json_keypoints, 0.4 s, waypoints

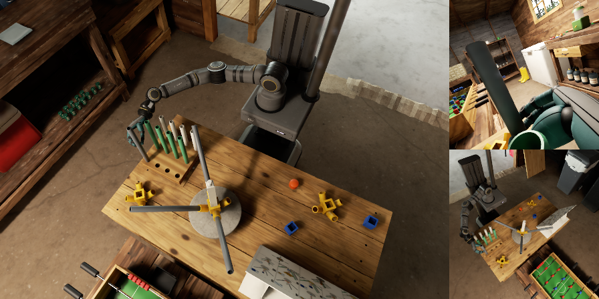R 576 -373 911, 65 65 -39, 71 -71 0, 18, tips 10 26 106, 19 57 106, 3 57 107. Base. Camera 927 273 1918, -42 -27 -87, -49 87 -3
{"arm": {"points": [498.0, -450.9, 958.3, 562.7, -359.4, 911.5, 589.5, -386.3, 911.4], "thumb": [9.9, 25.9, 105.5], "index": [18.7, 56.6, 106.3], "middle": [3.4, 56.5, 106.9]}, "base": [0.0, 0.0, 0.000]}

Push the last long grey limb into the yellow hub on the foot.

{"arm": {"points": [498.0, -450.9, 958.2, 569.0, -365.7, 911.4, 583.3, -380.0, 911.4], "thumb": [13.9, 49.5, 99.1], "index": [16.8, 38.0, 99.9], "middle": [3.1, 40.3, 101.7]}, "base": [0.0, 0.2, 0.000]}
